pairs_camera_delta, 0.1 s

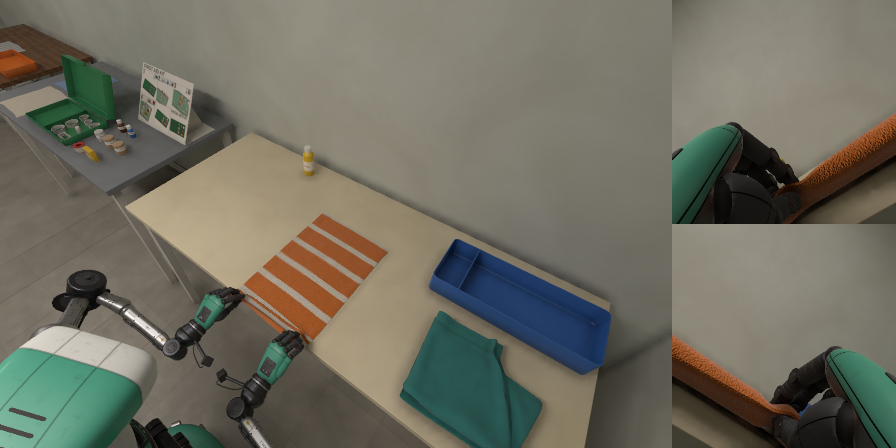R -130 338 959, 47 -17 87, 30 -89 -34, 0, tips 14 45 121, 23 57 126, 4 58 125, -12 52 122, -27 53 109. L -311 240 1044, 50 -15 85, -31 88 34, 0, tips 17 -42 123, 22 -57 127, 2 -53 124, -12 -48 122, -28 -50 110. Base. Camera 1761, 1 -68 -74

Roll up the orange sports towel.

R: position x=+2 y=-5 z=-3 rotation rx=-5.4 ry=-3.1 rz=+2.7 thumb thumb_x=+6 thumb_y=+33 thumb_z=-21 index index_x=-4 index_y=-25 index_z=-12 middle middle_x=+1 middle_y=-13 middle_z=-6 ring ring_x=+0 ring_y=-1 ring_z=+0 little little_x=+0 little_y=+0 little_z=+0 | L: position x=+2 y=-5 z=-3 rotation rx=-5.4 ry=-3.1 rz=+2.7 thumb thumb_x=+5 thumb_y=-40 thumb_z=-25 index index_x=-4 index_y=+30 index_z=-14 middle middle_x=+2 middle_y=+11 middle_z=-6 ring ring_x=+0 ring_y=+1 ring_z=+0 little little_x=+0 little_y=+0 little_z=+0
